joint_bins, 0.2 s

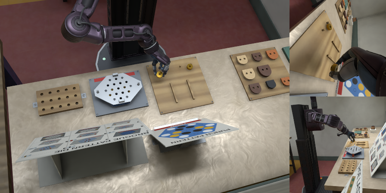R joints 83 41 -112 130 17 -58 37, 447 -38 877, 51 -21 -84, 39 92 1, 12, tips 16 22 105, 13 54 106, 5 37 53, -9 36 47, -18 35 43. Torso joints 647. Base. Camera 964 -362 1908, -38 20 -90, 29 95 9

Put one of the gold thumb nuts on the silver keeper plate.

124 125 122 135 102 109 129 0 128 128 128 128 128 128 128 128 128 128 128 128 128 128 128 127 128 128 128
